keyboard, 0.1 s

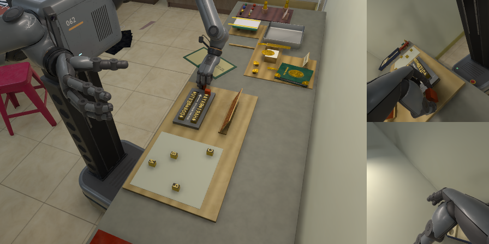R -149 327 421, 99 12 -11, -11 -4 -99, 96, tips 17 -13 122, 29 106 123, 6 107 125, -18 107 121. L 58 805 1000, 0 100 0, 51 0 86, 19, tips 16 -22 124, 26 -71 126, 6 -44 75, -13 -40 67. Camera 849, -3 73 69, 100 5 0

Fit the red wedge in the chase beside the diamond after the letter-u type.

L> x8 thumb 0 -4 0 index 0 4 0
